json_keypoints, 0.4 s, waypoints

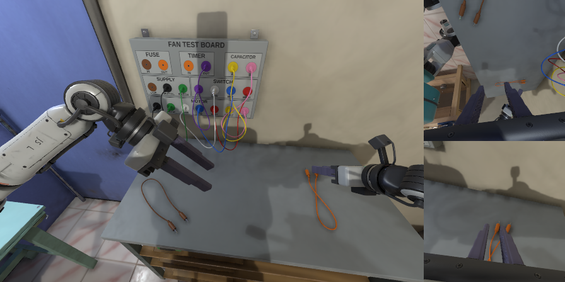R 498 -374 86, 71 5 -70, 2 -100 -5, 26. L 384 13 205, -4 -69 -72, 99 -10 4, 48. Base. Head 0 40. Camera 155 0 502, 77 0 -64, 0 -100 0
{"right": {"points": [411.8, -379.9, 169.6, 497.2, -351.4, 87.0, 497.9, -397.1, 84.6]}, "left": {"points": [388.9, 96.5, 290.7, 417.7, 9.6, 205.9, 349.7, 16.6, 203.2]}, "base": [0.0, 0.0, 0.000], "head": [0.000, 0.698]}

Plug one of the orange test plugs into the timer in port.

{"right": {"points": [412.0, -381.0, 150.6, 496.8, -357.7, 65.8, 497.3, -403.5, 66.1]}, "left": {"points": [384.9, 94.6, 282.3, 411.9, 7.6, 197.1, 343.7, 13.3, 197.1]}, "base": [-0.1, 0.0, 0.000]}
